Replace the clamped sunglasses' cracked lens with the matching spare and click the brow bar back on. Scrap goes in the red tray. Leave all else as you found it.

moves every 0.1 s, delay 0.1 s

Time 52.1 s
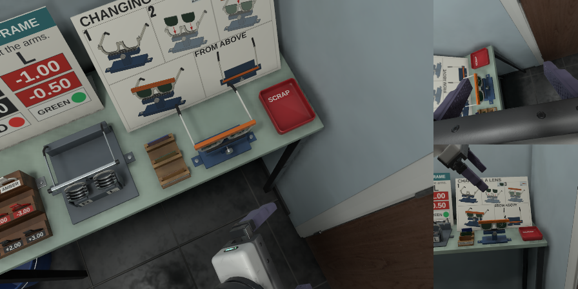C572 R525634256551572548540530413110e422644222

hold
R498504505499500500500
R496509513497500501500
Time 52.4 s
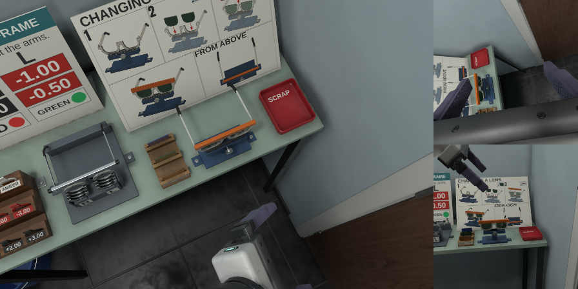C572 R525634256551572548540530413110e422644222

R493515524495499502500
R491521533493499503500
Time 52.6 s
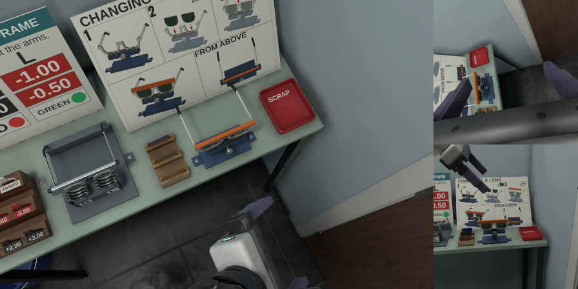C572 R524637260550574546540528412110e422646223

R489525538491499503500
R488526540491499503500
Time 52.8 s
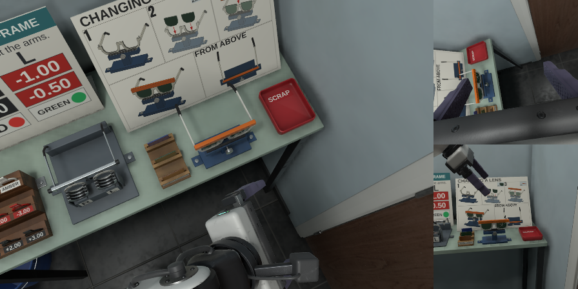C572 R522641267548577542540523411110e422648225

R488526540491499503500
R488526540491498503500
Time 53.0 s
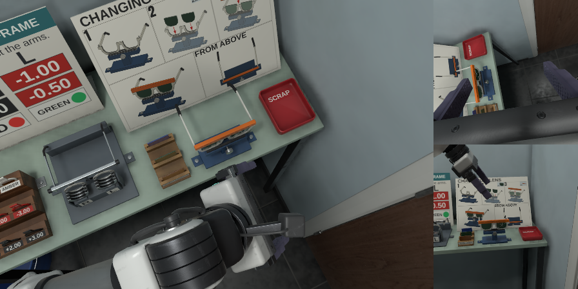C572 R519647276546581536540518410110e423650227

R488527540491498503500
R488526540491499503500e510510517
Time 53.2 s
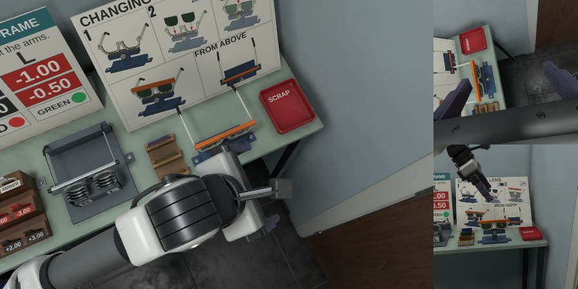C572 R517652285544584531540512409110e424652230

R489525539492499503500e512509518
R489524538492499504500
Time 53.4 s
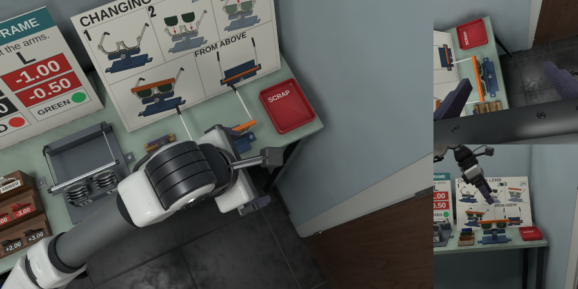C572 R515657291543586527540508409110e426654233

R490520532493499503500
R493515524495499502500
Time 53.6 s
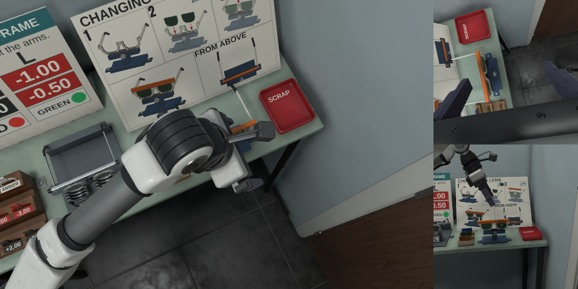C572 R512663301540589520541502409110e429656237

R496509514498499501500
hold
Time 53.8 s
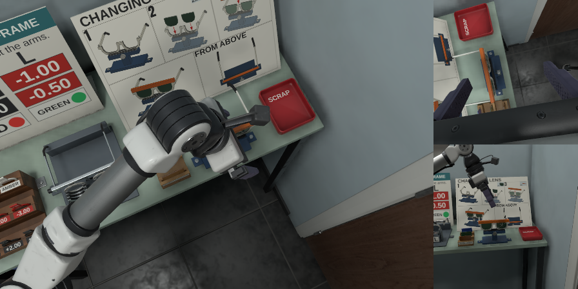C572 R511666305539590517541500409110e431656240

hold
hold
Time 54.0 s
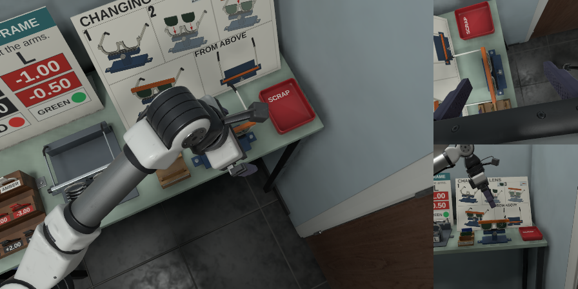C572 R511666306539591518542500409110e431657240

hold
R498510508500500500460
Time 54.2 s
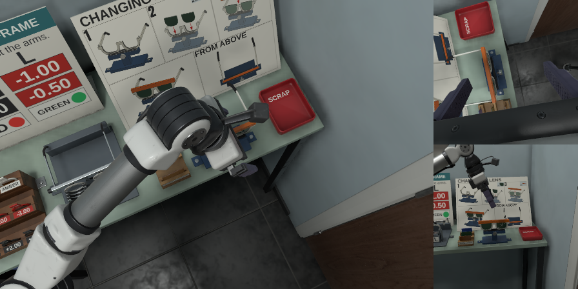C572 R511666306539590518542500409110e431656240

R496521516500500500460
R494533524500500500460
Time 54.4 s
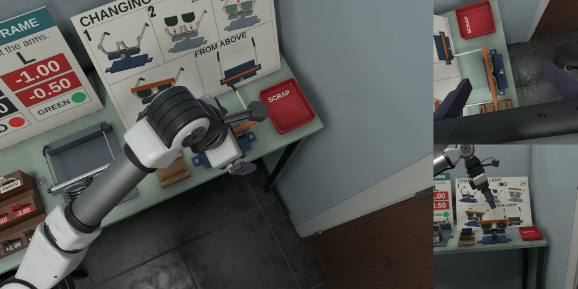C572 R511667307539591518542500409110e431657240

R493538528
R494540524500500500460
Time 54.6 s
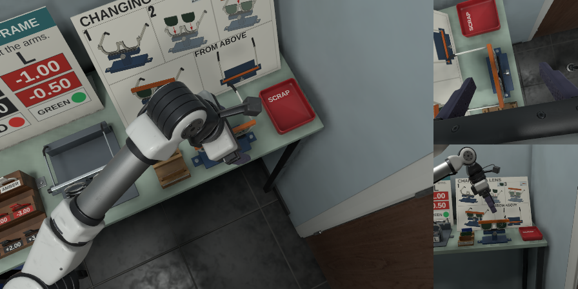C572 R510674312539591518542500409097e432660241

R496537516500500500460
R498531507500500500460
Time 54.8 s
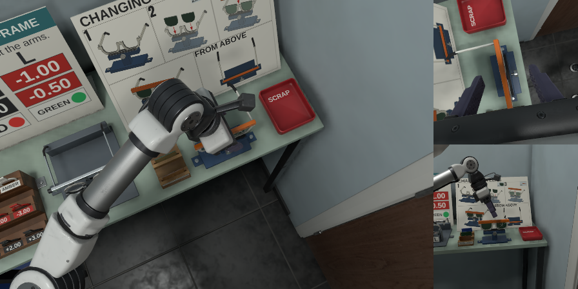C572 R508682317539591517542500409068e433665243

R499523502500500500469
R500513500
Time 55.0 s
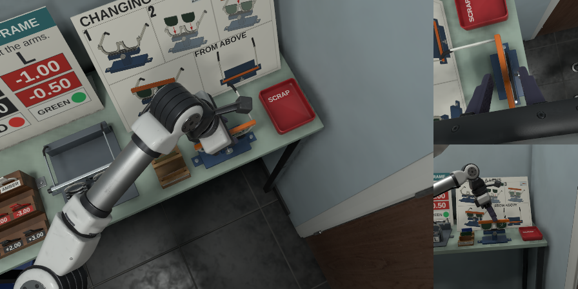C572 R508691319539591517542500409032e432669243

hold
hold
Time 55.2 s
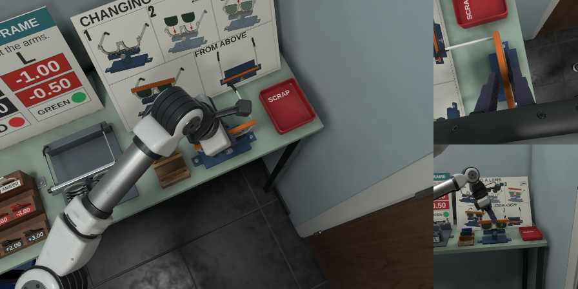C572 R508693319539591517541500409023e432670243

R499499500500500500477
hold
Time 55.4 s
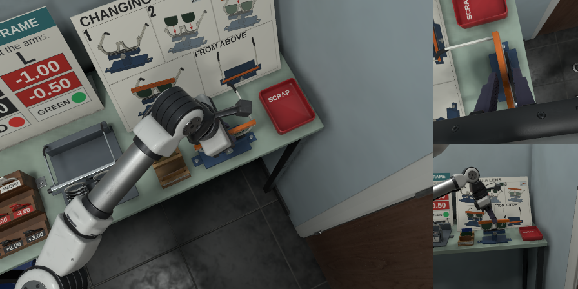C572 R508693319539591517542500409016e432670242

hold
hold
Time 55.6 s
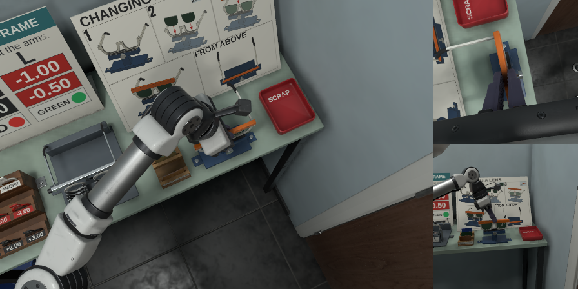C572 R508693320539591517542500409008e432670242

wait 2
R499490500
R496481501
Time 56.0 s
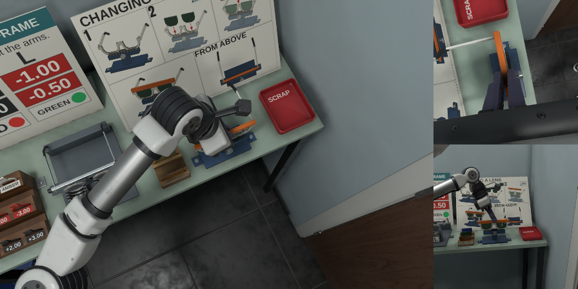C572 R508693320539591517542500409008e432670242

R484481503
R471489506
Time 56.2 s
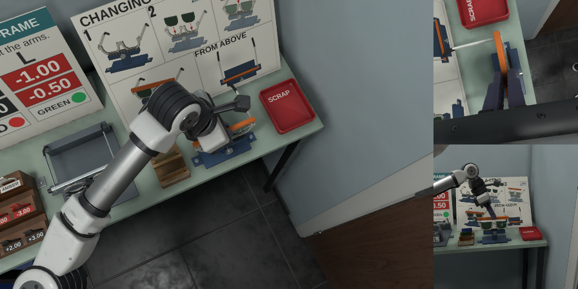C572 R507689320539591517541500409008e432668243

R458497509
R451500510
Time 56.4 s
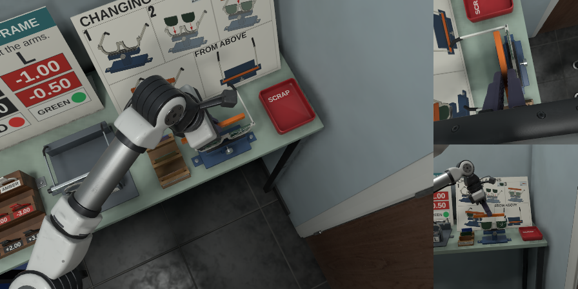C572 R499686321539590517541500409008e431667241

R447502510
R447502511e492503491
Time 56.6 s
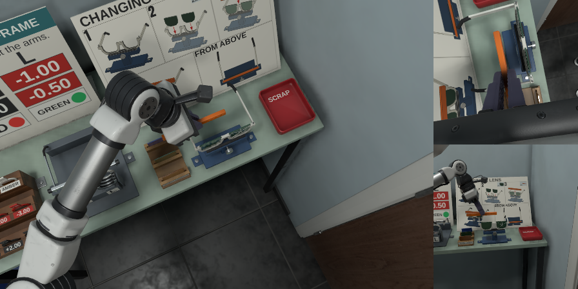C572 R488686324539590517541500409008e429667239

R448503511500499501500e495502495
R452503510
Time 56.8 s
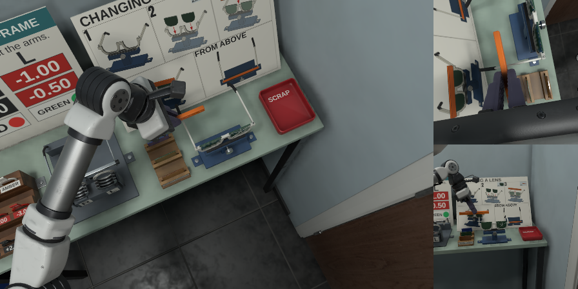C572 R480687325539590517541500409008e427668237

R461502507
R473500505
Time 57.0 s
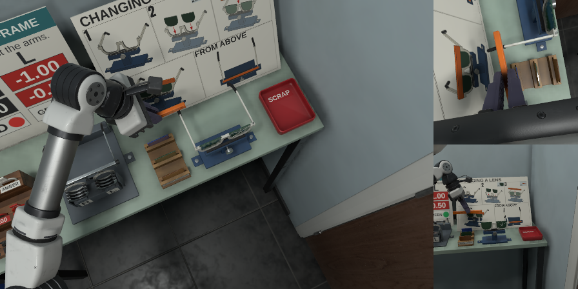C572 R467687328539591518542500409008e426668236

R486500503
hold
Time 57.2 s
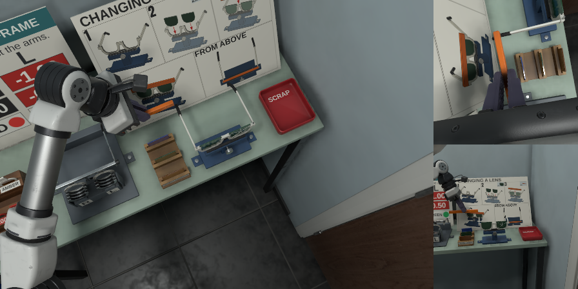C572 R463687329539590518542500409008e426668235

hold
hold
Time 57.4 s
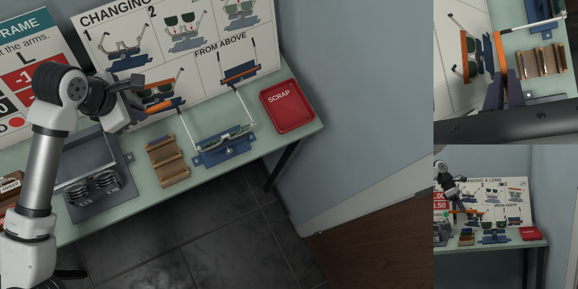C572 R462687329538591518542500409008e426668235

hold
R500512501
R500525501
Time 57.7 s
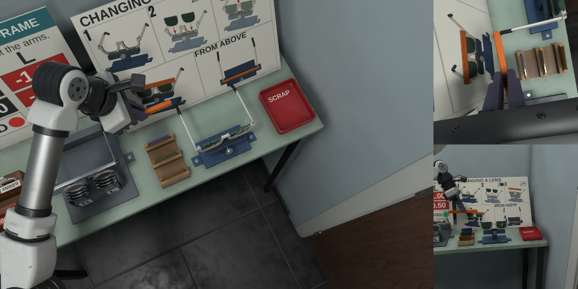C572 R462687329538591518542500409008e426668236

R500535502
R501537503
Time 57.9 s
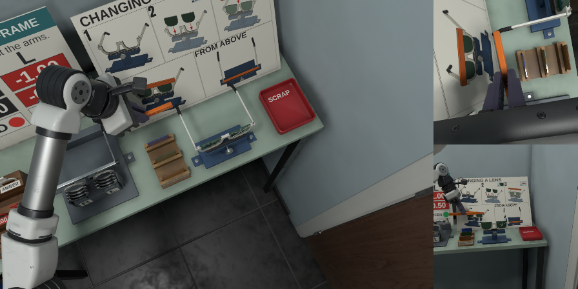C572 R462692329538591518542500409008e425670235

R506537503
R510535505
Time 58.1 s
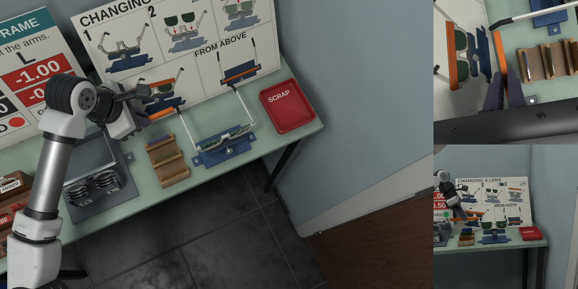C572 R462700330538591518542500409008e425674235

R511531505
R509526504
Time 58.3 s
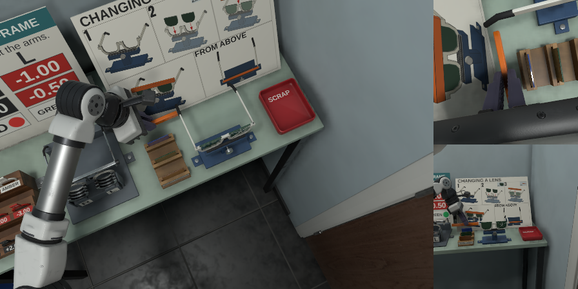C572 R464706330538591518542500409008e425678235

R506519502
R502514501500501500511
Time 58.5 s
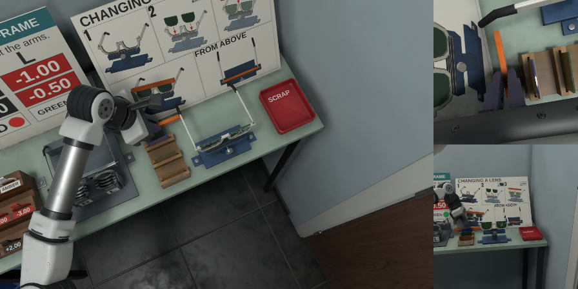C572 R466713332538591518542500409008e426681235

R500507500
hold
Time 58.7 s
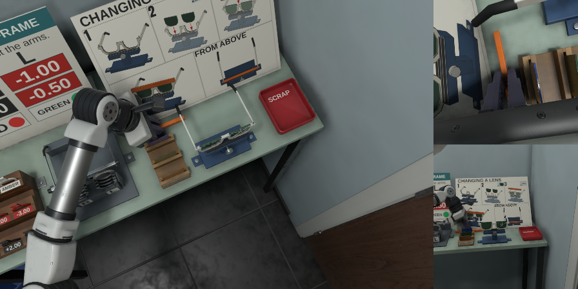C572 R467716332538591518542500409008e426683235

R500501500
hold
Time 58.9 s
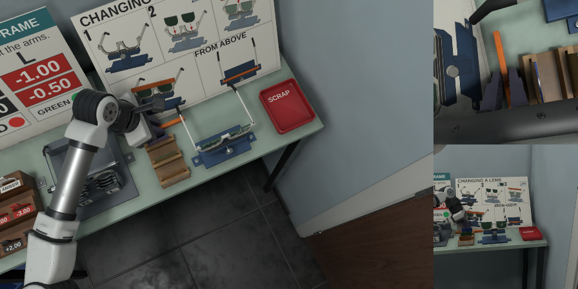C572 R467717332539591518541500409019e426683235

hold
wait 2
R500488500
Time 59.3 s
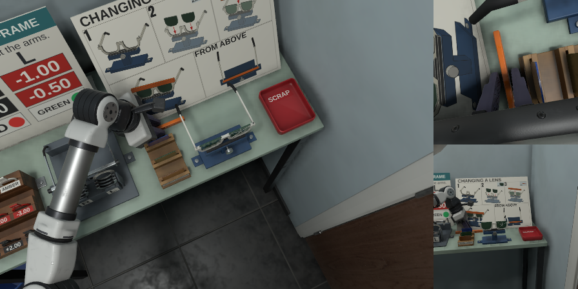C572 R467717332538591517541500409019e426683235

R500474500
R500459500
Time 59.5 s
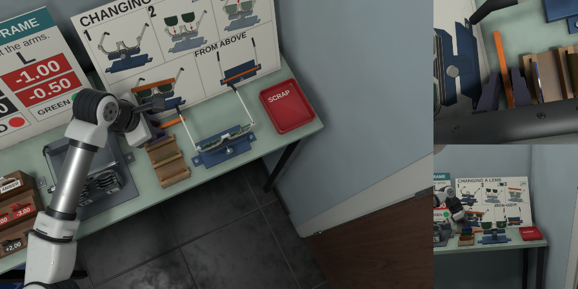C572 R467716332539591517541500409019e426682235

R501450500
R503446500
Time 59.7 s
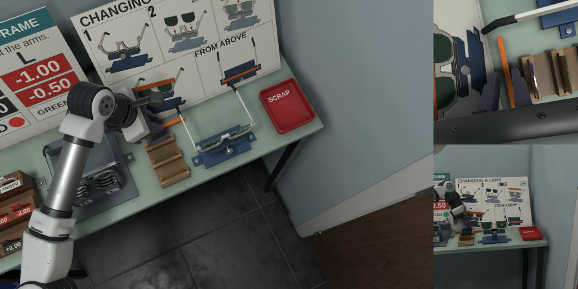C572 R467710332538591518541500409019e426678236

R509448499500499500500
R525461496e507482507
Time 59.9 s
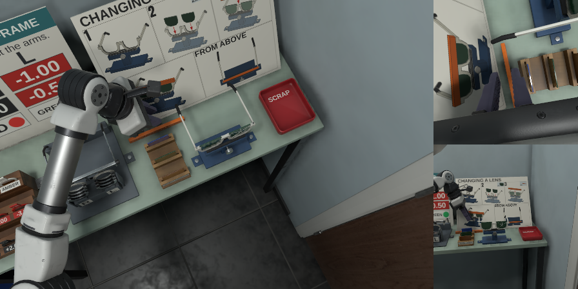C572 R467696332538591518541500409019e427671237

R540476493e508493508
R550490491e507498507
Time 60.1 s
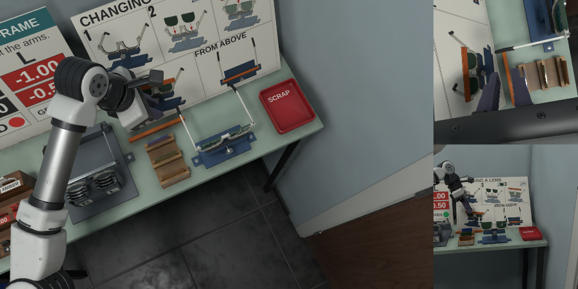C572 R470688332538591518542500409019e429667239

R554498491
R555502490
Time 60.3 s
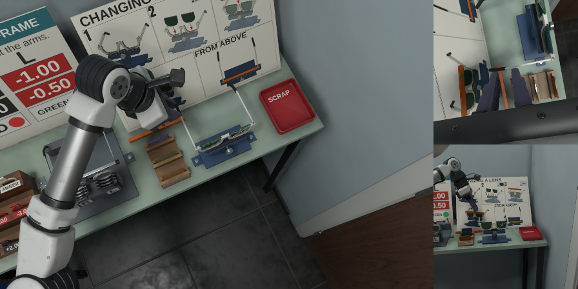C572 R482684329538591518542500409019e430666241

R555503490
R553503491
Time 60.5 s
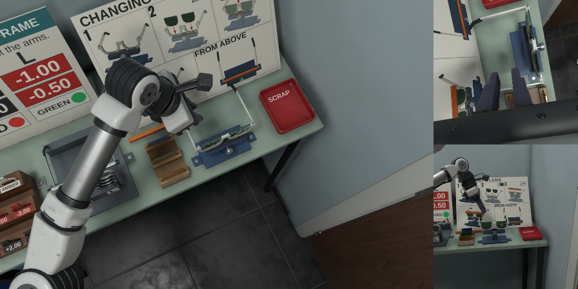C572 R491684328538591518542500409019e432666243

R549505491
R535514493
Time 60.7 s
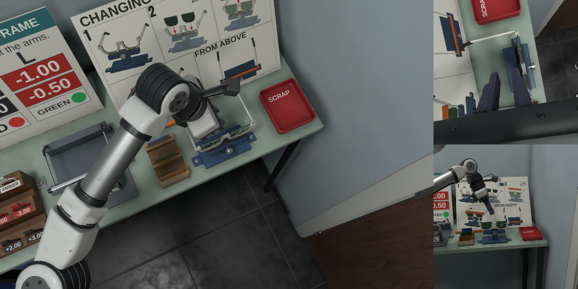C572 R505685325538591518542500409019e435666245

R520522496
R508524499
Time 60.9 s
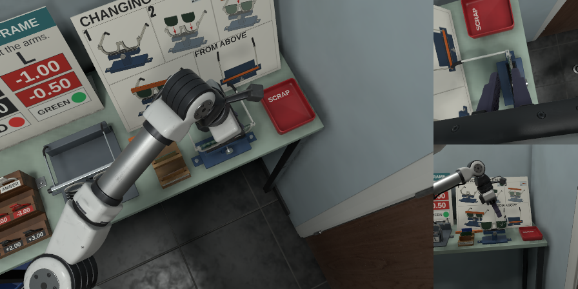C572 R513688323538591518542500409019e437666247

R503520500
R500512500
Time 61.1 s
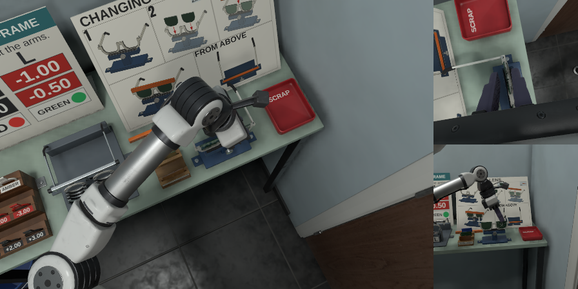C572 R515692323538591518542500409019e437669248

hold
hold
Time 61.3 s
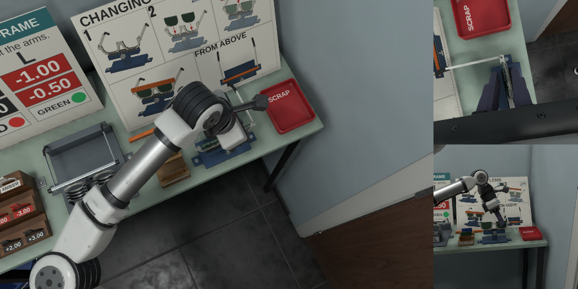C572 R515696323538591517542500409019e437671247

R500500500500501500481
hold
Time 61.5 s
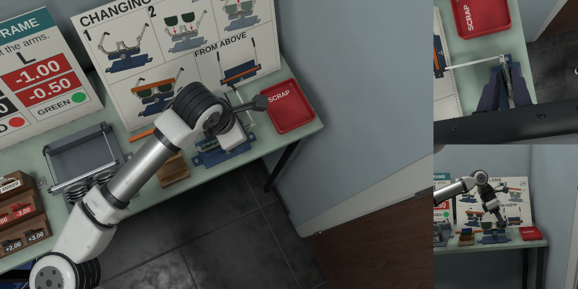C572 R515696323538591517542500409019e437671247

hold
hold
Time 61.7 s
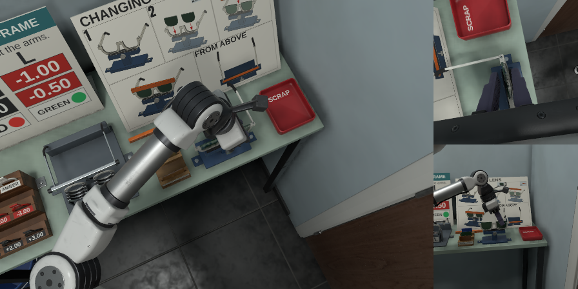C572 R515696323538591517541500409019e437671247

hold
hold
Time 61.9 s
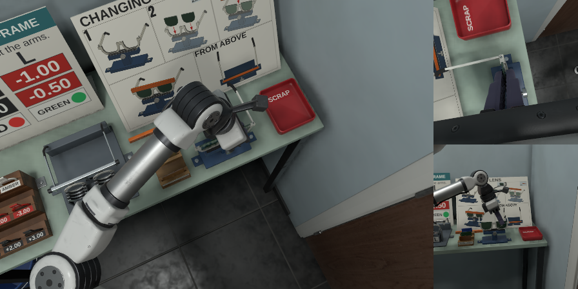C572 R515696323538591517541500409005e437671247

hold
hold
R500490500
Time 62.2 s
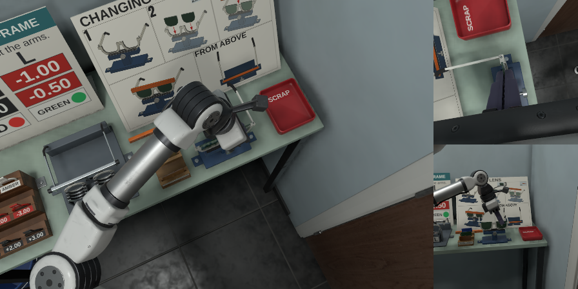C572 R515696323538591517541500409001e437671247

R500479500
R502471502501500500500
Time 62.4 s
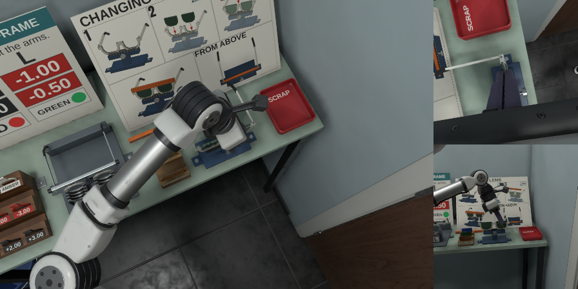C572 R515696323538591517541500409001e437670247

R506470506502501501500
R517478515504504503500
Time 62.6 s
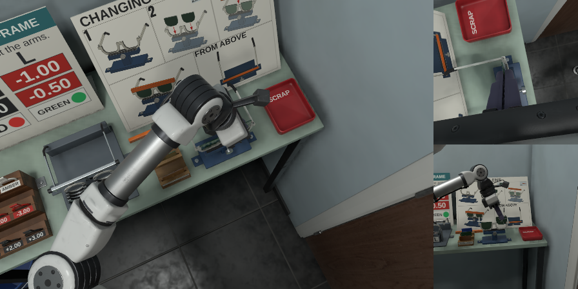C572 R516689323539591517541500409001e438667248

R528488524506507505500
R536497530508509506500
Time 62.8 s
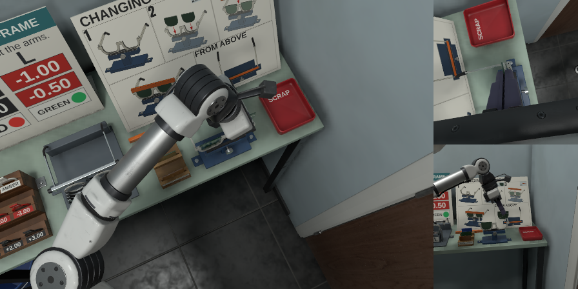C572 R518683326537591519539503408001e442663251

R539500533509509506500
R540502534510510506500
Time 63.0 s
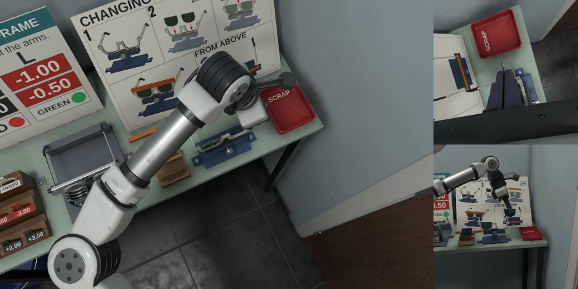C572 R526682332535591521533509406001e450660255

R539504533509510506500
R535514529508508505500
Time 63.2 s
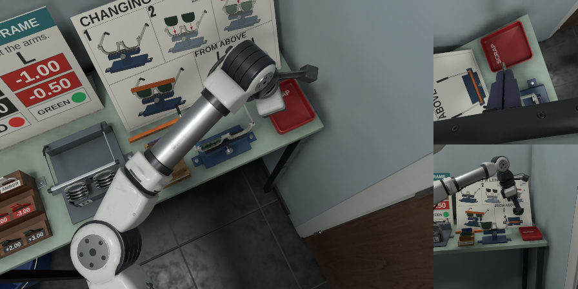C572 R534683339533591525525517405001e459658260

R529524523506505504500
R519528514
